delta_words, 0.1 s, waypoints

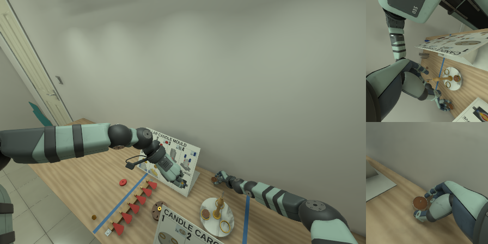R 211 722 485, -54 82 19, 34 1 94, 27, tips 13 11 104, 13 65 105, 5 36 62, -8 34 55. L -28 416 277, 26 93 26, -70 0 71, 33, tips 13 -8 105, 13 -70 105, 5 -36 62, -8 -34 55. Base. Camera 746, 0 51 86, 100 0 0

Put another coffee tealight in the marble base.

R left 6 down 6 away 3 tipaway 1 close 7t500505500i500495500m500500500r500500500 L up 1 near 1 cw 1 open 1t500500500i500500500m500500500r500500500 B500500500
